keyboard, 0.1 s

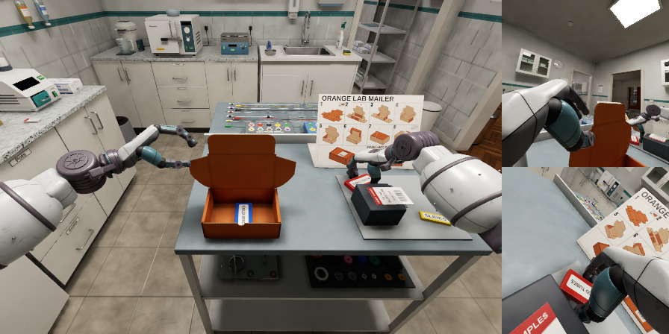R 419 576 654, 10 99 4, -42 0 91, 63, tips 22 15 154, 30 99 155, 6 98 155. L -181 370 540, 86 47 18, -19 63 -75, 40, tips 21 -28 153, 30 -88 154, 6 -88 155. Base. Head 0 38. Camera 1456, 0 62 79, 100 0 0

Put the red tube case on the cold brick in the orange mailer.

R> x8 thumb 0 2 0 index 0 -1 0 middle 0 -2 0 L> x1
